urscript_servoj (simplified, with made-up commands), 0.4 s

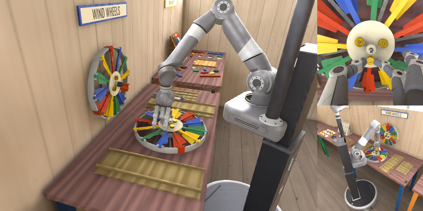R joints 4 39 46 119 -54 46 -62, 441 270 882, -1 3 -100, -49 87 3, 17, tips 0 -21 175, 30 98 175, 0 20 177, -30 102 173. Torso joints 770. Base. Camera -291 1059 1520, 63 -63 -46, -70 -71 2
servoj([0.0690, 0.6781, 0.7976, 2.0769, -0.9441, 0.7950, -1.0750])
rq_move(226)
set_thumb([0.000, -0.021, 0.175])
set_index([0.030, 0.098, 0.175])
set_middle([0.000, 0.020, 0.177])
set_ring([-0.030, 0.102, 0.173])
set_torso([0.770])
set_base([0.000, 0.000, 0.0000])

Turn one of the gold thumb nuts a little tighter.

servoj([0.0069, 0.6448, 0.7261, 2.0844, -0.8781, 0.7524, -0.7493])
rq_move(250)
set_thumb([0.000, 0.006, 0.161])
set_index([0.030, 0.094, 0.176])
set_middle([0.000, -0.021, 0.155])
set_ring([-0.030, 0.097, 0.176])
set_base([0.000, 0.000, -0.0002])
